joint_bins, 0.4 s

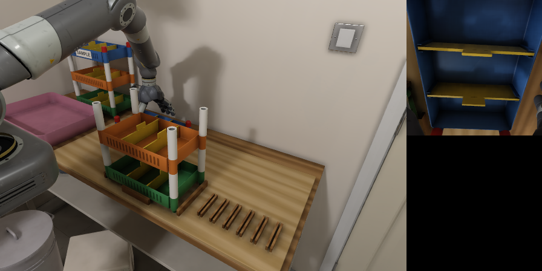R joints 3 64 30 73 -51 61 18, 709 169 890, 0 0 -100, 100 -1 0, 152, tips 0 -114 161, 30 113 163, 0 112 163, -30 112 163. Torso joints 856. Camera -60 -571 1422, 74 45 -50, 53 -85 3

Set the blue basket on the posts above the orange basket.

126 134 126 125 128 123 130 255 128 130 130 128 125 131 128 126 130 128 126 130 128
